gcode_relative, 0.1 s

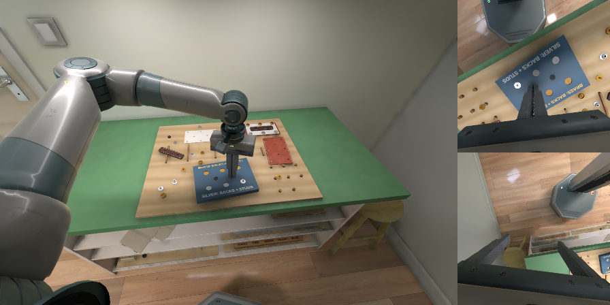R 347 -493 319, 0 0 -100, 0 100 0, 128. L 530 92 43, 0 0 -100, 0 100 0, 3. Base. Head 12 44. Camera 134 16 542, 70 16 -70, 22 -98 0

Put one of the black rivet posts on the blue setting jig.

T2 G91 G1 X-0.4 Y-0.1 Z-1.0 A0.1 B0.1 C0.5 S20.3
